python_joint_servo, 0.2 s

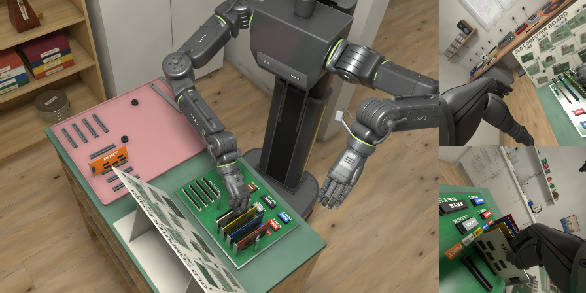R joints 75 10 -92 80 59 -33 -4, 560 146 81, 38 12 -92, 17 97 19, 0, tips 12 36 103, 20 46 105, 5 46 105, -8 36 47, -18 35 43. L joints 144 73 -123 107 90 -73 32, 501 365 339, 0 0 -100, -100 0 0, 81, tips 13 10 103, 18 -89 104, 3 -90 105, -11 -90 102, -24 -88 86. Torso joints 756. Base. Camera 1150 473 1202, -52 -35 -78, -61 79 4
right.servo_j([1.304, 0.177, -1.607, 1.394, 1.022, -0.569, -0.069])
right.gripper.move(0.000)
right.move_thumb(0.012, 0.036, 0.103)
right.move_index(0.020, 0.046, 0.105)
right.move_middle(0.005, 0.046, 0.105)
right.move_ring(-0.008, 0.036, 0.047)
right.move_little(-0.018, 0.035, 0.043)
left.servo_j([2.510, 1.281, -2.144, 1.860, 1.568, -1.268, 0.555])
left.gripper.move(0.081)
left.move_thumb(0.013, 0.010, 0.103)
left.move_index(0.018, -0.089, 0.104)
left.move_middle(0.003, -0.090, 0.105)
left.move_ring(-0.011, -0.090, 0.102)
left.move_little(-0.024, -0.088, 0.086)
torso.move(0.756)
base.move(0.000, 0.000, 0.000)

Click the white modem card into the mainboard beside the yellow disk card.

right.servo_j([1.324, 0.188, -1.598, 1.418, 1.035, -0.591, -0.064])
left.servo_j([2.513, 1.283, -2.144, 1.864, 1.568, -1.271, 0.557])
